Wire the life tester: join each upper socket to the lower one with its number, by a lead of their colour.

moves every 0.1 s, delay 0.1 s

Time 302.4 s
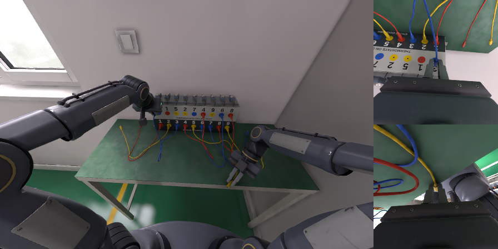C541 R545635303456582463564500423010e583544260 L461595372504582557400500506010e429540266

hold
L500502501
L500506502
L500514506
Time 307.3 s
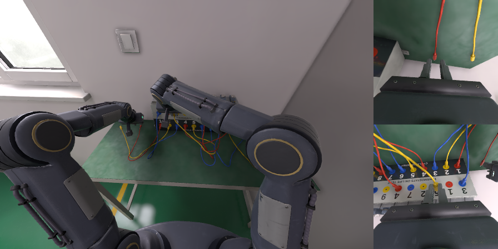C541 R485594369503582557400500506011e540545281 L427626389494582557400500490021e430546283

R501500500
hold
hold
hold
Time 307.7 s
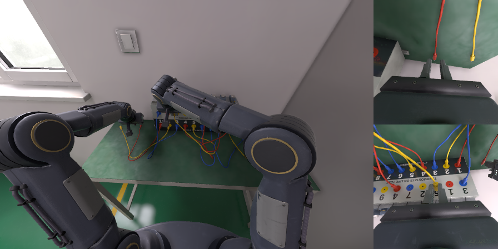C541 R485595370503582557400500506011e540546281 L427626389495582557400500490021e430546283

hold
hold
R502499499 L502499499
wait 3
R501502500 L500501501
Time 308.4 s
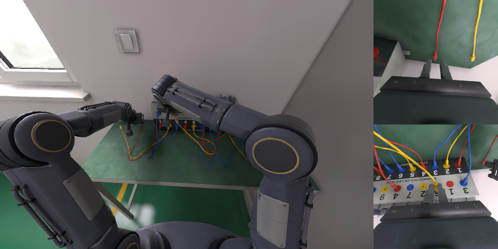C541 R486594370503582557400499506011e540546281 L427626389495582557400500490021e430545283

R501506502 L501504504
R501514505500501500500 L501510508
R501519508 L501516512500499500500
R502517511 L500517512
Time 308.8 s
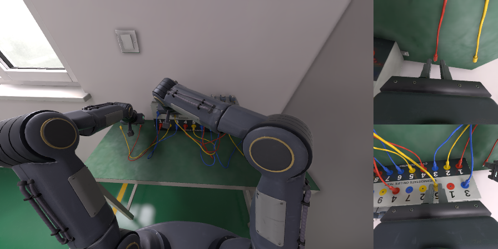C541 R486599372503582557400500507011e539546282 L427629391494582557401500490021e430547286

R502511512 L500514511
R502504512501500500500 L500509506
R501501513502500500500 L501505504500500501478
R502499515503500499500 L501501501
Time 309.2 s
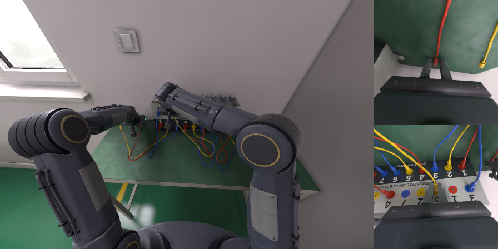C541 R486603376504582557400500507011e538548285 L427635395494582557401500489021e431550292

R502499519505500500500
R503499520505500500500
R503499517505500500500
R503499512503500500500
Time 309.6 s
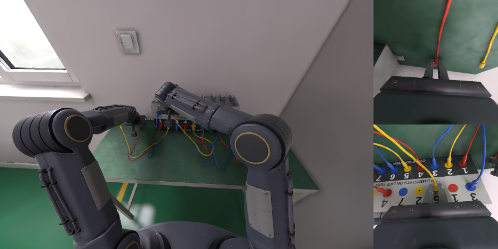C541 R486603380504581558400500507011e536550289 L427635396493582557401499489010e432550294

R503499506501500501500
R502500502500500501500
R502500499499500501500
R502500498
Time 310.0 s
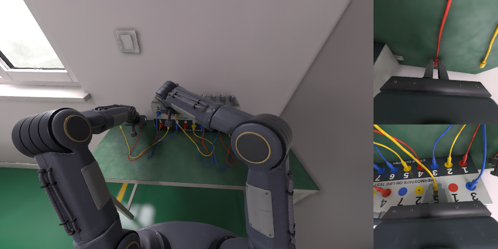C541 R486603380504582558400500506011e536550288 L427635396493582557401499489010e432550293

hold
hold
R502500499500501499511
hold
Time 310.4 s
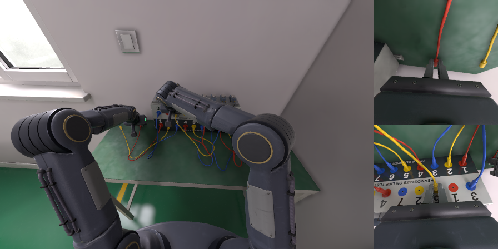C541 R486603379503582557400499506011e537550288 L427635396493582557401500489010e432550293

hold
hold
hold
R500498498 L501498499
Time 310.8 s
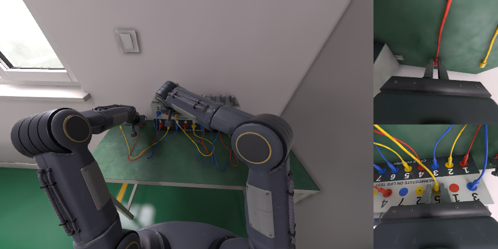C541 R486603379504582557400500507022e537550288 L427635395493582557401499489010e432550293

R500496496 L501496499
R501489492 L502487497
R502482488 L503476495
R515479486500501500500 L509466487501501500500
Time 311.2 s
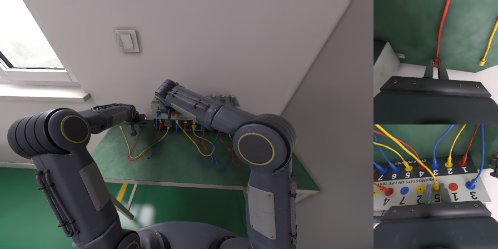C541 R486600377504582557400500507022e537549286 L427632395493582557401500489010e432549292

R533481488500502500500 L518460479500502500500
R551485491500504501500 L528456470500503500500
R560489494500504501500 L533455466500503500500
R564493496500504500500 L537457464500504500500
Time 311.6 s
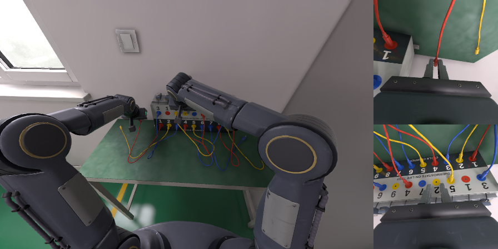C541 R501594373506582557401500510022e545545280 L435616386495582557400500492010e431544280

R566495497500504500500 L542458465500505500500
R567498497500505500500 L547461467499505500500
R568501496500505500500 L551463469499505500500
R565505496500505500500 L553471476500506500500
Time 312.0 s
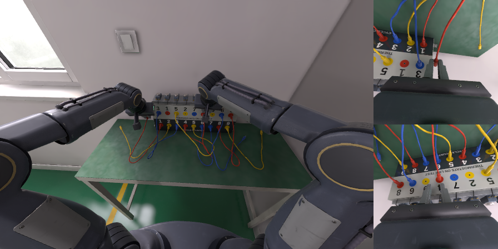C541 R528592372509582557401499516022e560541272 L453599372499582557400500499010e429540266

R564508496500504500500 L553479484500506499500
R565511496500504500500 L543492497500504499500
R564514496500505500500 L527503510500503500500
R564517496500505500500 L513507513
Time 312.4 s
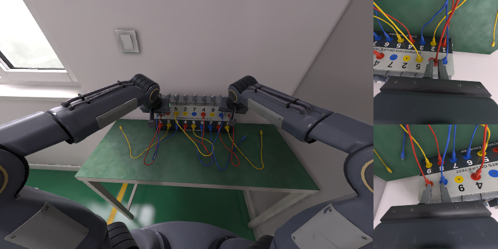C541 R554596371512582556402499522022e570541264 L471593368503582557400500505010e431540265

R563519496500504500500 L504505509
R561521496500504499500 L501501504
R559524496500504499500 L500500501
R560527496500505500500
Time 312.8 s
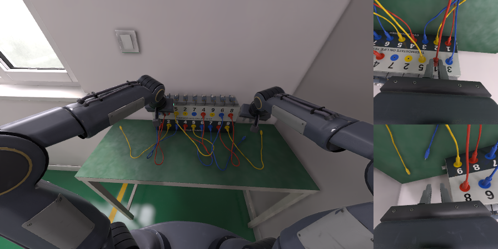C541 R579605370516582555404500528022e575542260 L474595371504582557400500506010e434540269

R558527497500504500500
R553527498500504500500
R545527500500503500500
R532526502500502500500
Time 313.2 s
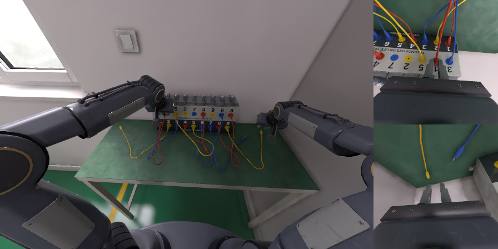C541 R602616369518582554406499533022e579543263 L473595371504582557400500507010e434540269

R519524504
R507517505
R502509503
R500503501
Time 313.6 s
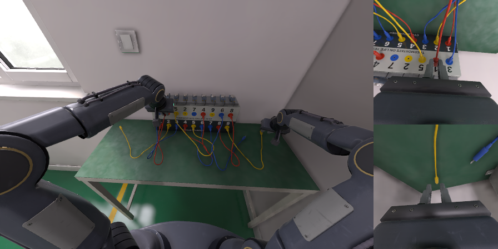C541 R609625370519582554406499534022e581546268 L473595371504582557400500507010e434540269

hold
hold
hold
R500499499500501500500
hold
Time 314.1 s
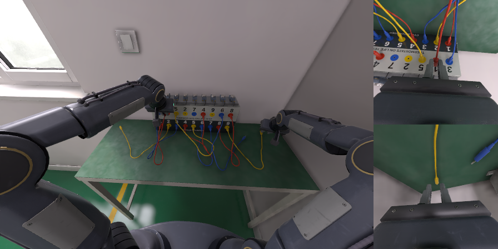C541 R609626371519582554406499535022e581546269 L473595371504582557400500507010e434540269

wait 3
R499499499 L499500499
R498499499 L498500499
hold
hold
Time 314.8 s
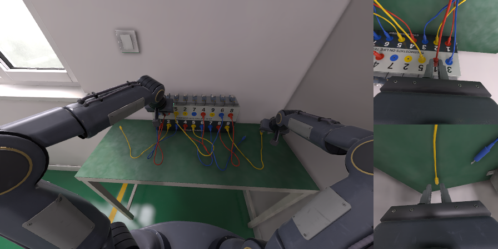C541 R609626371520582554406499535022e581546269 L473595371504582557400500507010e434540269

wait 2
R500502501 L500502501
R500505504 L500506502
R501512508500500499500 L500514506
R503516511 L499518509
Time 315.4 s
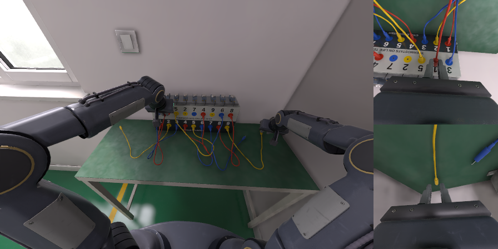C541 R609627371520582554406499535022e581546270 L473596372504582557400500507010e434540270

R503518512 L499517511
R503514511 L500511511
R502510507 L501504512501500499500
R501506503500499500478 L500501514502500499500
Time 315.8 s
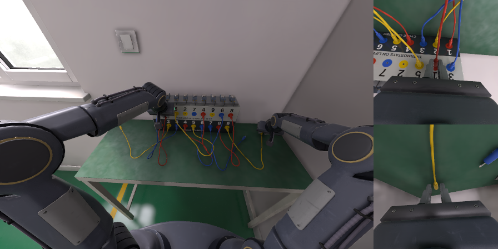C541 R611634376520582553406500535022e582549277 L473602376504582557400500506010e436540273

R500501501 L501499516504500499500
L501498518505500500500
L501498519505500500500
L500498517
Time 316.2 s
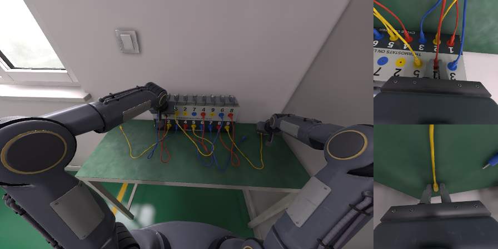C541 R611635378520582554406500535015e582551279 L474603381504581558400500506011e438541278

L500499513504500499500
L500499507502500499500
L500499503500500499500
L500500500499500500500
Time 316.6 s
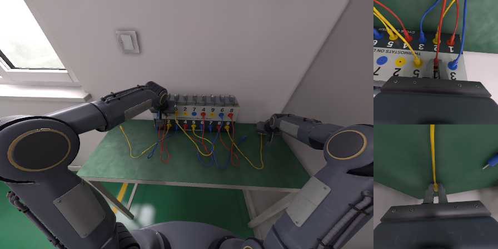C541 R611635378520582554406500535010e582551279 L474603382504581558400500506010e439541278

L500500500
hold
hold
L500500500500500500511
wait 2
L500500500
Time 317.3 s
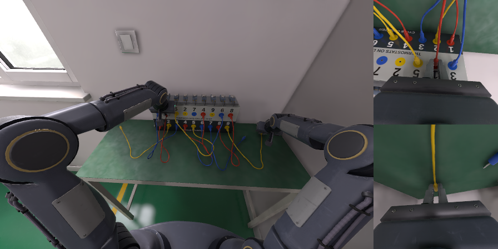C541 R611635377520582554406500535010e582550279 L473603381503582557400500506010e438541278

hold
hold
R500499499 L500498498
R500497499 L500496497
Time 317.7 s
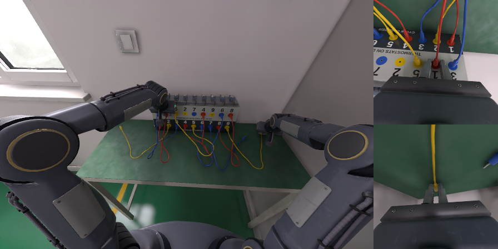C541 R611635377520582554406500535010e582550278 L474603381503582557400500506021e438541278

R499490498 L498490493
R498481497 L495481488501499499500
R490471495 L483479488503494499500
R478465493501498500500 L467485493505487500500
